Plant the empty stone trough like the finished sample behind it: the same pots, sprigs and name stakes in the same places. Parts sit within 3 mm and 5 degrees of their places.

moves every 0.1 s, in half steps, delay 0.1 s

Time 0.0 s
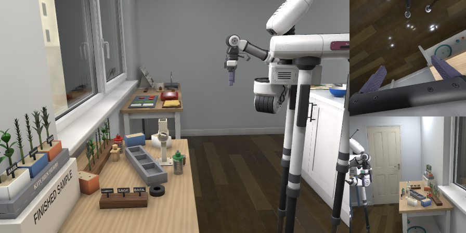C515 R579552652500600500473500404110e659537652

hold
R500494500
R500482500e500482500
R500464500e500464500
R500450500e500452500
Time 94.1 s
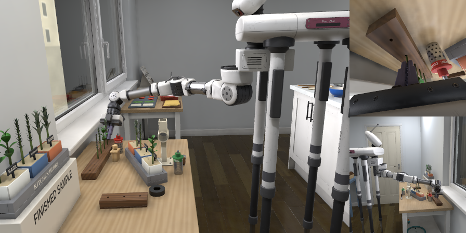C515 R408612602484582444597501474003e505549617

R516444489500482498500e498470496
R529432479500468500500e496458496
R545422468498454500500e502458496
R560426459498444500500e502460498
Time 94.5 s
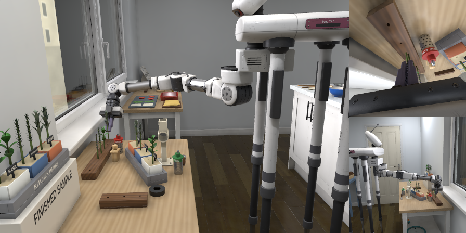C515 R412600600491582443599501486003e505542618

R570444451500440498500e506466500
R578468444500440498500e510474506
R583492440500438500500e517486511
R585514440500440500500e519494513
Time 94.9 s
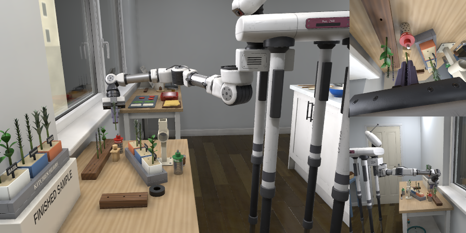C515 R425588590515582445596501527003e507535618

R581528440500442498500e510502508
R570536451498452498500e504510506
R554536463498462500500e502508504
R533528478500478500500e500508502
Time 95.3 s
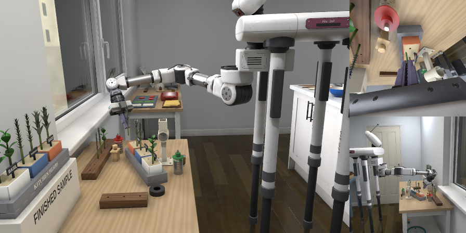C515 R442593578536582455578501563003e510534620

R514520489502490500500
R504512498500496500500
hold
R500500500
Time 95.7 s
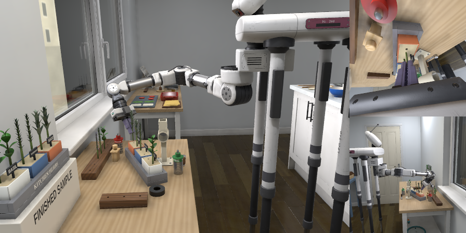C515 R446597575540582459570501571003e510536621

hold
hold
hold
R502506502
R504512502
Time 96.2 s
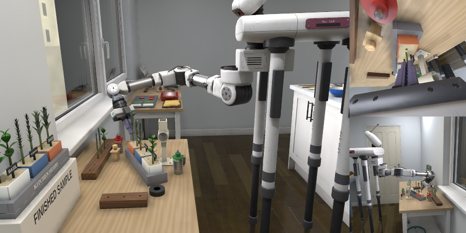C515 R446597575540582459570501571003e510536621

R502518502
R500522500
R500526500
R500528500e494512498
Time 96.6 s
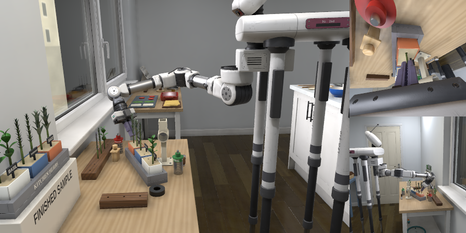C515 R447601575540582459570501571003e510538621

R500524500e496506498
R500516500
R500508500
hold
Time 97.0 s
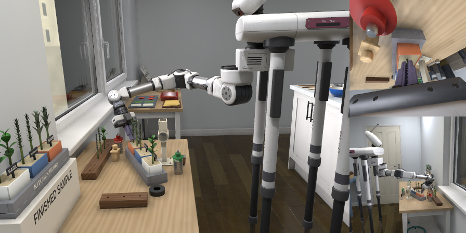C515 R447606575540582459570501571003e509540621

hold
R500500500500500500510
R500500500500500500507
hold
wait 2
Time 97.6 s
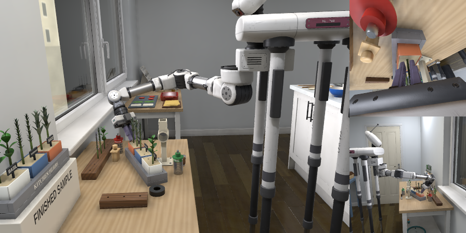C515 R447606575540582459570501571010e509540621

hold
hold
hold
hold
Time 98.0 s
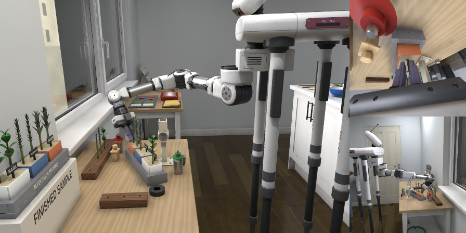C515 R447606575540582459570501571010e509540621

hold
hold
R494490506
R487478515
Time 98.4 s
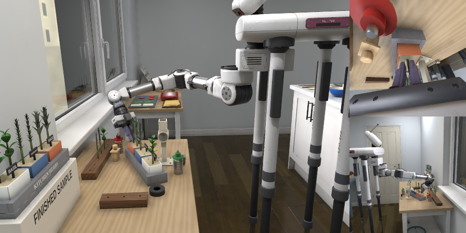C515 R447606575540582459570501571010e509540621

R475462525
R465450532500502500510
R456452534500514498500e481482481
R450462534498528498500e485488485
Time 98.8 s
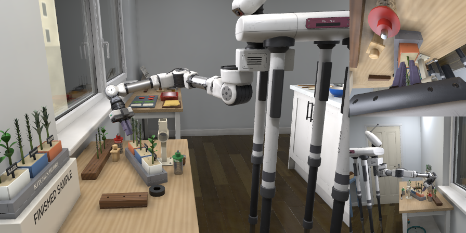C515 R442599580540582459571501571010e507538619

R440480539498546498500e485500489
R430494541496560498500
R426510543496568498500
R426520541496568498500
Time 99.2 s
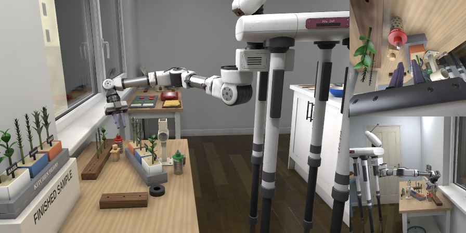C515 R428593589524580445591501541020e504540616

R429534533494568498500e500526502
R433544523494566500500
R446548508494556500500
R462546492494542502500
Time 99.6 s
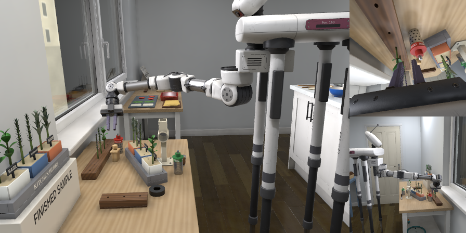C515 R415599595499578437600500499020e504544616

R479540481498524502500
R489528480
R495514488
R500512492
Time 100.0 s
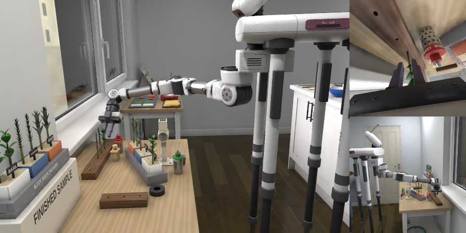C515 R409607593486576437598501479020e506549618

hold
hold
hold
R501524486
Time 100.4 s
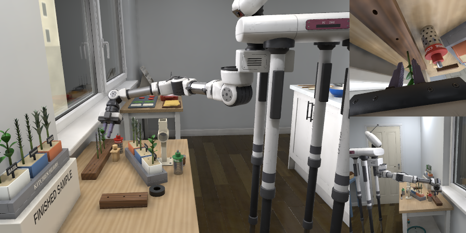C515 R409607593485576437598501479020e506549618

R501540474500500498500
R500552466
R500564460
R494548464
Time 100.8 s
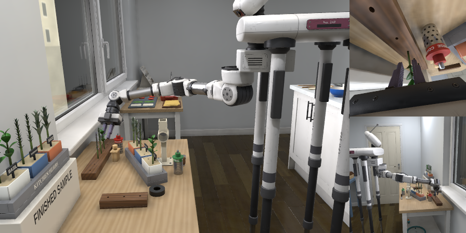C515 R409611590484575436597502478020e506552619

R499518484
R502506494
hold
hold
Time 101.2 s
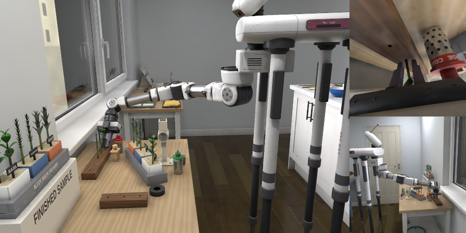C515 R408618585486576436598501479020e505555617

hold
hold
hold
R500500500500500500486
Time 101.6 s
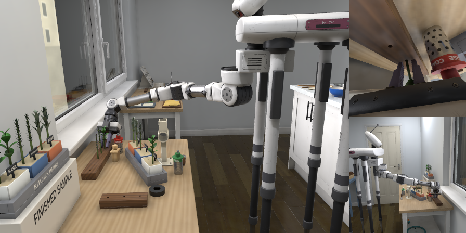C515 R408618585486576437598500479020e505555617

hold
hold
hold
hold
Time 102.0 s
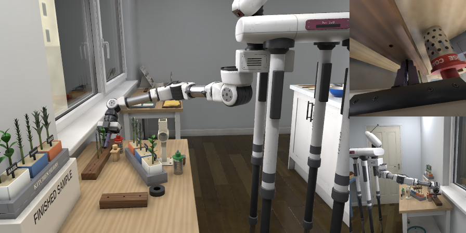C515 R408618585486576437598501479005e505555617

hold
R500500500500500500497
hold
hold
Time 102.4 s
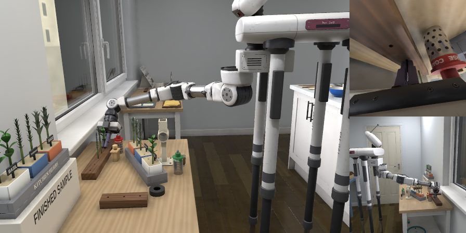C515 R408618585486576437598500479004e505555617

R500490500500500500508
R500478500e498482502
R500462500e502470504
R502452498500498500500
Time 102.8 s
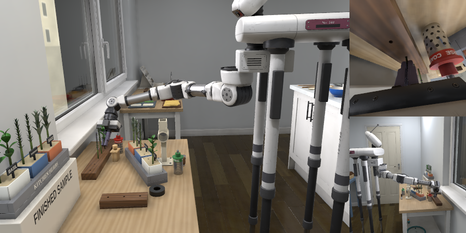C515 R408615585486576437598500479004e505553617

R512448491500490500500
R523448479500476500500
R540448460500460500500
R553448443500448500500e487470489
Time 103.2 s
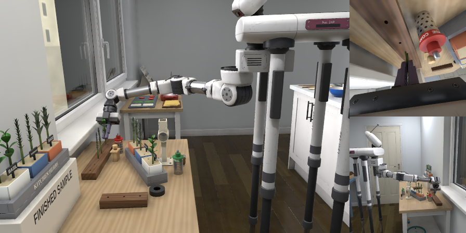C515 R411604582493576436600501490004e505548618

R561454433500440500500e483466483
R567460427500438498500
R566468421500440498500
R566472419500442500500
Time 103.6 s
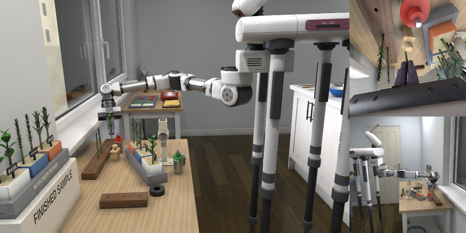C515 R425595568520576439595501532004e503542615

R568478419500442500500e481482479
R570480419500442498500e479482475
R572486419500444498500e477484473
R572490421498444500500e475490471
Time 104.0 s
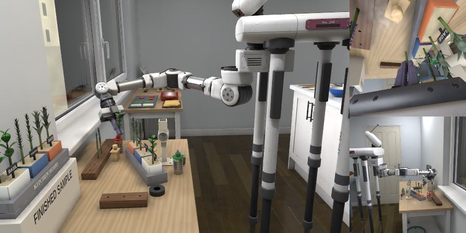C515 R441590548546577455570501572004e497538609

R575496425500444500500e475492469
R577502426500444500500e474494467
R581510430500444498500e474502467
R581518438500446498500e474508467
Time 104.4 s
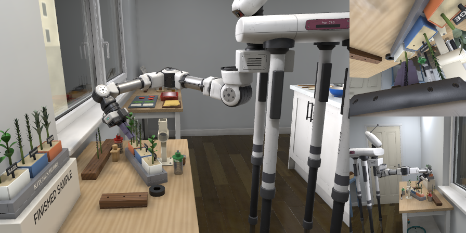C515 R455590534558577474540501592004e494536605

R574526453500452500500e477508469
R562532465500460500500e483512477
R539532480500476500500e489514486
R518528491500490500500e494512492
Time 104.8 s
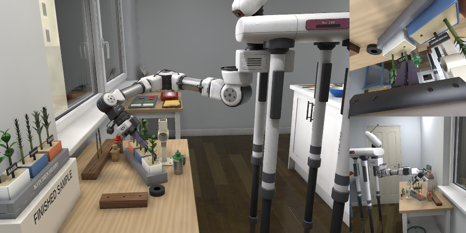C515 R470596525564577495508500600004e489538598

R504516498
hold
hold
R502504502
R504512504
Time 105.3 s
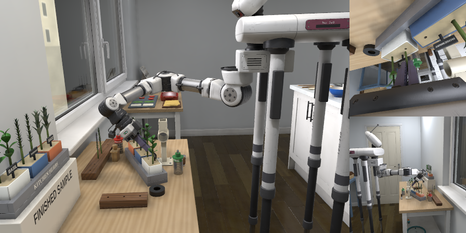C515 R471599524564577496506500600004e488540598

R504518502
R500520500
R500524500
R500528500
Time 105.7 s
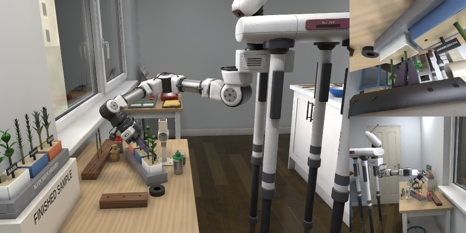C515 R471602525564577496506500600004e488542598

R500524500e498512498
R500518500e500504500
Re500500500
hold
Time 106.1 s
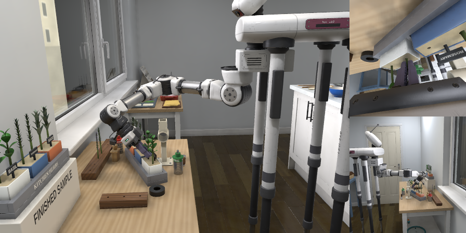C515 R471607525564577496506500600004e488544598

R498500500
hold
R500500500500500500510
R500500500500500500505
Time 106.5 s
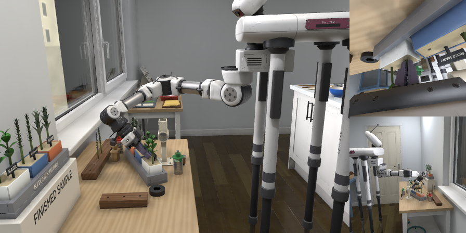C515 R471607525564577496506500600004e488544598

hold
hold
hold
hold
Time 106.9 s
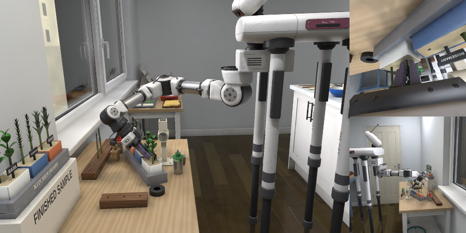C515 R471607525564577496506500600009e488544598

hold
hold
hold
R490490500
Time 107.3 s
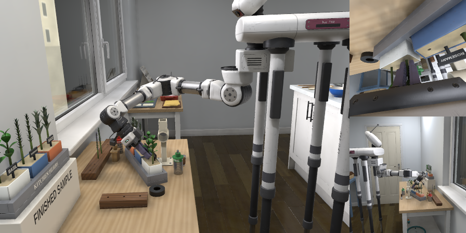C515 R471607525564577496506500600009e488544598

R478480501
R462464502
R448452504500500500511e489478478
R430448511500510500500e489470476
